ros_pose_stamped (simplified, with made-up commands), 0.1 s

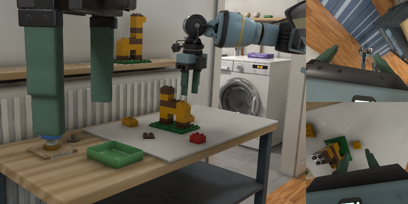R 419 -550 912, 3 -1 -100, -52 -85 -1, 48. L 463 316 1042, 0 0 -100, 0 -100 0, 110. Base. Camera 354 602 1103, 16 -97 -20, -99 -16 3
right_pose: {position: {x: 0.4193, y: -0.5502, z: 0.9120}, orientation: {x: 0.963, y: -0.270, z: 0.016, w: 0.002}}
right_gripper: {position: 0.0482}
left_pose: {position: {x: 0.4634, y: 0.3165, z: 1.0417}, orientation: {x: 1.000, y: 0.000, z: 0.000, w: 0.001}}
left_gripper: {position: 0.1100}
base: {forward: 0.0000, left: 0.0000, turn_left: 0.000}

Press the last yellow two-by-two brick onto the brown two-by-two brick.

right_pose: {position: {x: 0.4187, y: -0.5506, z: 0.8749}, orientation: {x: 0.964, y: -0.267, z: 0.007, w: 0.001}}
left_pose: {position: {x: 0.4637, y: 0.3166, z: 1.0416}, orientation: {x: 1.000, y: 0.000, z: 0.000, w: 0.000}}
base: {forward: 0.0000, left: -0.0002, turn_left: 0.000}
